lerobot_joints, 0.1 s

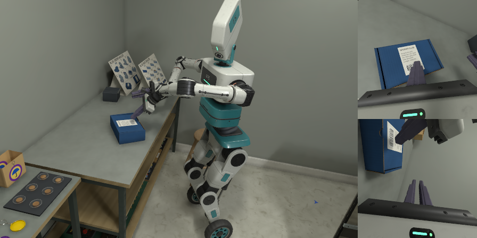R joints 50 75 -85 133 147 54 15, 527 -260 992, 98 13 -14, 14 2 99, 12. L joints 99 1 -115 90 -125 50 110, 549 -124 907, 57 -31 -76, -10 -95 31, 0. Torso joints 361. Base. Camera 768 1314 1663, -30 -84 -46, -95 29 9
{"right_j1.pos": 50.3, "right_j2.pos": 75.5, "right_j3.pos": -85.0, "right_j4.pos": 133.5, "right_j5.pos": 146.9, "right_j6.pos": 54.2, "right_j7.pos": 14.8, "right_grip.pos": 9, "left_j1.pos": 99.2, "left_j2.pos": 0.7, "left_j3.pos": -115.2, "left_j4.pos": 90.0, "left_j5.pos": -124.9, "left_j6.pos": 50.0, "left_j7.pos": 110.3, "left_grip.pos": 0, "t1.pos": 361.0, "forward.pos": 0.0, "left.pos": 0.0, "turn_left.pos": 0.0}

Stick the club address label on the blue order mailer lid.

{"right_j1.pos": 50.3, "right_j2.pos": 75.4, "right_j3.pos": -85.0, "right_j4.pos": 133.5, "right_j5.pos": 146.9, "right_j6.pos": 54.3, "right_j7.pos": 14.7, "right_grip.pos": 41, "left_j1.pos": 100.8, "left_j2.pos": 3.4, "left_j3.pos": -114.7, "left_j4.pos": 93.0, "left_j5.pos": -124.2, "left_j6.pos": 50.4, "left_j7.pos": 109.9, "left_grip.pos": 31, "t1.pos": 361.2, "forward.pos": 0.2, "left.pos": 0.0, "turn_left.pos": 0.0}
